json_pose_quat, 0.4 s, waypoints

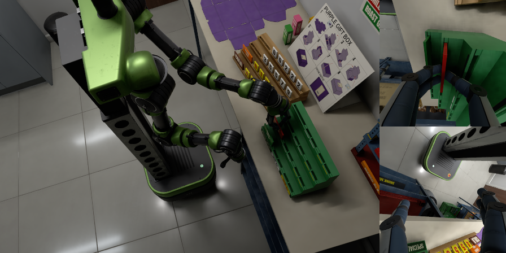R 279 -346 924, -17 46 -87, -52 71 48, 126, tips 0 -75 146, 12 74 147, -12 74 147. L 526 -335 986, -1 -27 -96, 100 -7 1, 1, tips 0 10 144, 12 -8 146, -12 -8 146. Base. Camera 150 -831 2210, 1 46 -89, 94 -30 -15
{"right": {"position": [0.279, -0.346, 0.924], "rotation": [0.014, 0.283, -0.924, -0.256], "gripper": 0.126, "thumb": [0.000, -0.075, 0.146], "index": [0.012, 0.074, 0.147], "middle": [-0.012, 0.074, 0.147]}, "left": {"position": [0.526, -0.335, 0.986], "rotation": [0.097, 0.725, 0.676, -0.095], "gripper": 0.001, "thumb": [0.000, 0.010, 0.144], "index": [0.012, -0.008, 0.146], "middle": [-0.012, -0.008, 0.146]}, "base": [0.000, 0.000, 0.000]}

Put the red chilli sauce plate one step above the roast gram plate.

{"right": {"position": [0.279, -0.346, 0.925], "rotation": [0.014, 0.283, -0.925, -0.255]}, "left": {"position": [0.525, -0.335, 0.999], "rotation": [0.099, 0.724, 0.675, -0.100], "gripper": 0.009, "thumb": [0.000, 0.014, 0.145], "index": [0.012, -0.013, 0.147], "middle": [-0.012, -0.013, 0.147]}, "base": [0.000, 0.001, 0.000]}
